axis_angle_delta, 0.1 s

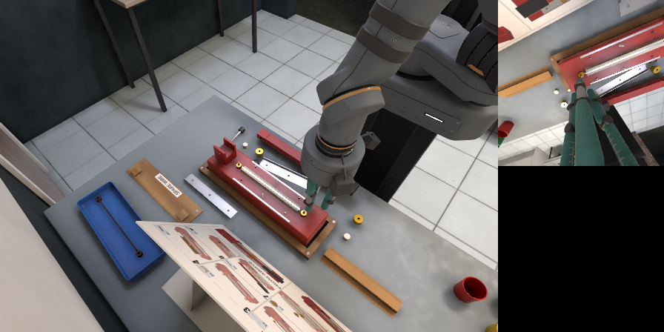R 402 11 100, -1 0 -100, 35 -94 0, 26. Base. Camera 724 129 665, -42 -42 -80, -68 74 -3

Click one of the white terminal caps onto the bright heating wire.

position: -1.2 5.0 -0.9; rotation: 0.03 0.02 -1.00 8.9
base: 0.0 0.0 0.0
